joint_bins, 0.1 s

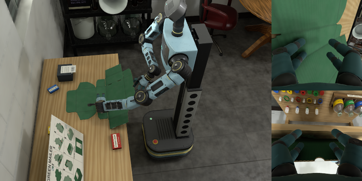R joints 26 25 -96 118 -19 -90 0, 309 -7 844, 67 7 -74, -10 100 1, 66, tips 18 -41 131, 19 41 131, -19 41 131, -19 -41 131. L joints 52 16 -70 36 114 -60 84, 554 57 820, 0 -73 -69, 0 -69 73, 52, tips 19 34 131, 19 -33 131, -19 -33 131, -19 33 131. Torso joints 777. Base. Camera 469 1278 2395, -8 -63 -77, -99 12 1

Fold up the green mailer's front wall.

132 121 142 129 145 116 120 151 128 128 128 128 128 128 128 128 128 128 128 128 128 128 128 128 128 128 128 142 128 128 128 128 128 128 128 128 128 128 128 128 128 128 128 128
